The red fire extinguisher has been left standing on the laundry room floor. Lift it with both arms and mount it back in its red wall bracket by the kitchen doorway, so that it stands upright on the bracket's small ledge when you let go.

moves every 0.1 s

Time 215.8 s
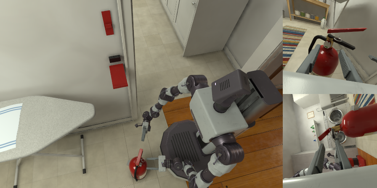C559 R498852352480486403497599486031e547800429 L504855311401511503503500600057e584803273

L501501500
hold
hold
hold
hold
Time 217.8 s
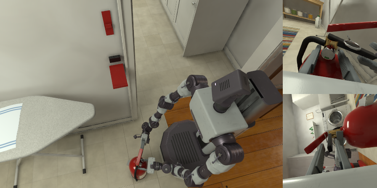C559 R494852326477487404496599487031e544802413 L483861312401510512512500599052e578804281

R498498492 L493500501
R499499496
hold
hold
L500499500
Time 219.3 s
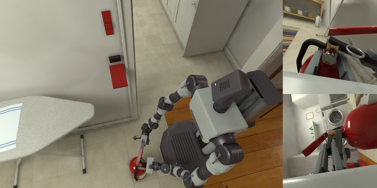C559 R494852324478487403496599487012e543802411 L482860312401511512512499599040e577803279

hold
hold
hold
R501497501498500502500 L501496501500501501500
R501494501498500503500 L501492501500501502500
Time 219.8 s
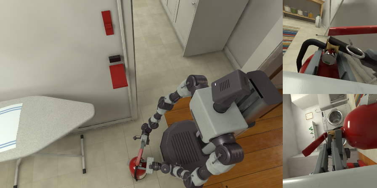C559 R494852324478487403496599488011e543802411 L482860312401511512512499599040e577803279

R501489501497500504500 L501487501501501504500
R501484501497500506500 L501481501501500505500
R501476500496500507500 L500473501501500505500
R499467500 L498464500
R499463500 L497460500
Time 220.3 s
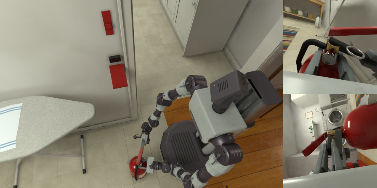C559 R494846325478487403494599488011e542800419 L483854312401510512512498599039e577802274

R499463499 L498456500499501505500
R500470499 L499464500
hold
hold
hold
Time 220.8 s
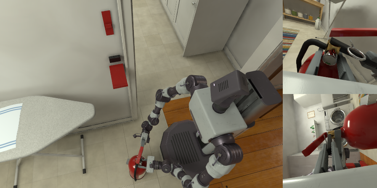C559 R494840325478486403493599487011e540797426 L482847312401509512512498599037e576798267

L500487501
R500490499 L500485501
R500484499 L500480501
R499476499 L500474501
R499468499497500504500 L499467501
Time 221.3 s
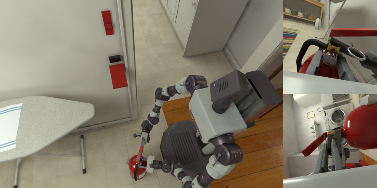C559 R494837325478486403494599487011e539796429 L482845312401510512512497599037e575797265

R499464499 L499464501e492493490
R500465499 L500467501e492494492
R500471499 L500473501e494496495
R500479498 L501482500e496499499
Le497500503
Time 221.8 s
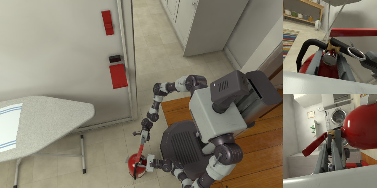C559 R494827325478487403492599489011e535791436 L482835312401509512512496599037e574794260

L501491500
R501489499
hold
R501488499 L502491501
R501485499e501499492 L502487501e498495501
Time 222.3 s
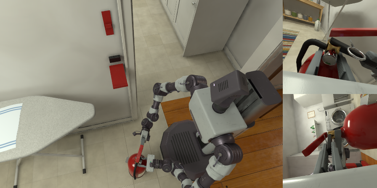C559 R494827325478487403492599489011e535791436 L482834312401508512512496599037e574793259

R501479499e501493492 L501481501e498488502
R501473499e502487491 L501475501e498482502
R501468499e501483492 L501470501e498478501
R501463499e501480495 L502466501e498475499
R501462499e500479495 L502465501e497475498
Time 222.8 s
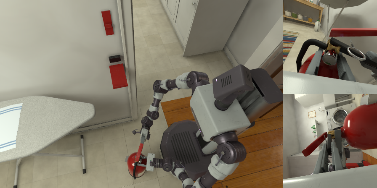C559 R494817325478487403492599489011e535782437 L482825312401508512512496599037e573785259

R501463499e500480495 L502466501e498476499
R501467499e501482492 L502470501e498477501
R501469499e502483491 L502471500e498478502
R501469499e502483491 L502471501e498477501
R501467499e501482493 L502469501e498476500
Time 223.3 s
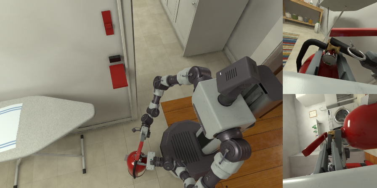C559 R494805325478487403492599489011e534770437 L482813312401508512512496599037e573773259

R502467500e501482493 L502469501e498477500
R502468500e501482492 L502471501e499478501
R502467499e501482493 L502470501e499477501
R501467499e501482492 L502470501e498477501
R501467499e502482492 L502470501e498477501
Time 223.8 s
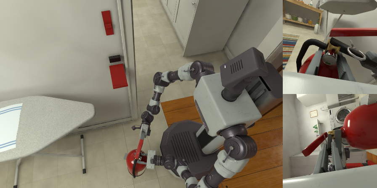C559 R494792325478487403492599489011e534758437 L482800312401508512512496599037e573762259

R502468500e502483491 L502471501e498477502
R502467499e502482492 L502470501e498477501
R502468500e501482492 L502470501e498477501
R502468500e501482491 L502471501e498477501
R502471499e502483489 L502473501e498478503
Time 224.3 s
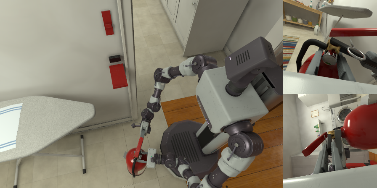C559 R494781325478487403492599489011e534747437 L482789312401508512512496599037e573750259

R502475499e503487488 L502478501e498481504
R502482500e504495488 L502484501e499491506
Re503502490 Le498497505
hold
hold
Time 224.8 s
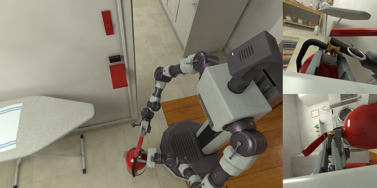C559 R494779325478487403493599488011e535742436 L482786312401508512512496599037e574745260

R502489499
hold
R502489500
R500485500 L501488502
R499479501 L499481503
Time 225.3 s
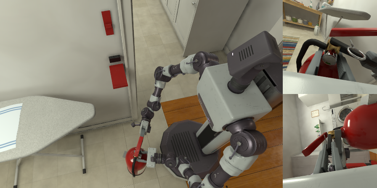C559 R494777325478487403493599489011e535742437 L481785312401509512512496599037e574745260

R495466503 L495469504
R491455504495500504500 L491457506e484488492
R487444506 L486446507497502504500e479483490
R485439507495501505500 L484440509e478481489
R485435507495502505500 L484437509497503504500e478479489
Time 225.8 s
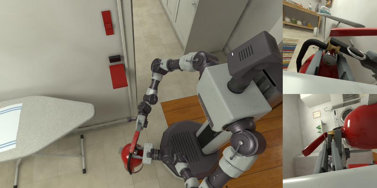C559 R488760327477487403493599489011e529733445 L476768314401509513513496599037e567739254

R486435507495502504500 L485437509497503504500e477477489
R486435507495502504500 L485437509497504504500e477475490
R486434507495502504500 L484437509497504503500e476473490
R486434507495503505500 L484436509497505504500e476470490
R487434507495503505500 L485436509497505504500e477467489
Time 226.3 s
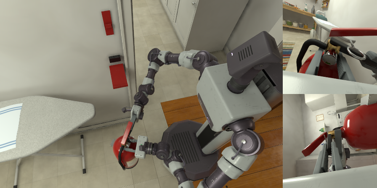C559 R480733331472488405493599489011e524720455 L466741318402509518517496598037e557727248

R487434507494504505500 L485436509497505504500e476462489
R487433506494504505500 L485435509497506504500e476457488
R488433506495504505500 L485435509497506504500e478452487
R488433506495505505500 L485434508497507504500e480447487
R489432506495505505500 L486434509497507505500e482442487
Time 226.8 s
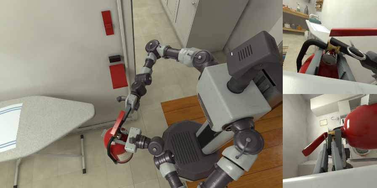C559 R471706334464488408492599490011e520708460 L457714323404509527526495596037e547706242

R489433505494506505500 L486434508496508505500e485441489
R489432505494506505500 L486433508496508505500e488440492
R489431505495507505500 L486433508496509504500e490442497
R490430505495507505500 L486432508497509505500e492446500
R491430506495508506500 L487431509497509505500
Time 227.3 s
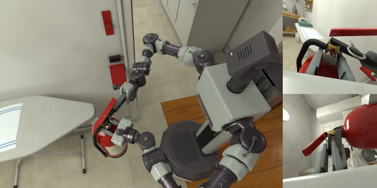C559 R463677337450488414491599491012e515695460 L448685328409509542541495591037e542678238

R493431507495508506500 L490432510497509505500
R495430508495509506500e487472493 L491431512497510505500e494462509
R498429510496510506500 L494430514497511505500e494466511
R501429512496511506500 L497430516498511505500e494468513
R505429515497511506500 L501431518499511505500e494468515
